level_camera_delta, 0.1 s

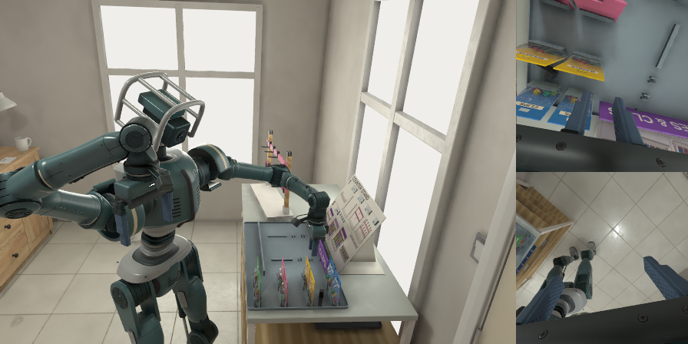R -225 424 688, 0 100 -1, -52 0 -85, 110. L 235 794 1161, -1 100 0, -9 0 100, 30. Base. Camera 933, 1 38 92, 100 -3 0

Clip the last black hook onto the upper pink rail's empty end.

R500500500 L511518457500516499500
